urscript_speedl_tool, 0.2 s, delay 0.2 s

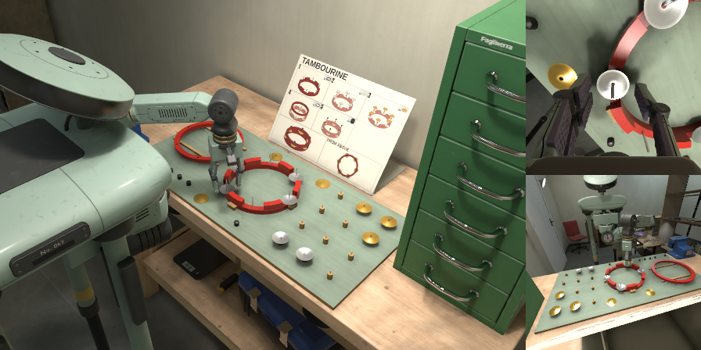R -90 868 1079, 0 100 0, 96 0 28, 54. Base. Camera 929, 1 62 79, 100 -1 0

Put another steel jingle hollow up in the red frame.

speedl(in_tool([-0.154, 0.055, -0.067, -0.01, 0.01, -0.50]), a=5)
rq_move(141)
set_base([0.000, 0.000, 0.00])
